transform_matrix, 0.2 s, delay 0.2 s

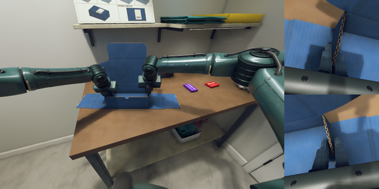R 597 -122 54, 43 -6 -90, -13 -99 0, 13. L 633 96 29, 49 -8 -87, -15 -99 0, 2. Base. Head -9 36. Camera 115 -13 391, 80 -12 -59, -15 -99 0
right matrix: 0.891 -0.132 0.435 0.597 -0.118 -0.991 -0.059 -0.122 0.439 0.001 -0.899 0.054; gripper: 0.013
left matrix: 0.857 -0.151 0.493 0.633 -0.131 -0.988 -0.076 0.096 0.499 0.001 -0.867 0.029; gripper: 0.002
base: 0.000 0.000 0.000
head: -0.150 0.633

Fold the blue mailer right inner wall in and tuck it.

right matrix: 0.909 -0.139 0.393 0.594 -0.124 -0.990 -0.063 -0.132 0.398 0.008 -0.917 0.091; gripper: 0.020
left matrix: 0.850 -0.154 0.504 0.632 -0.131 -0.988 -0.081 0.096 0.511 0.003 -0.860 0.022; gripper: 0.000
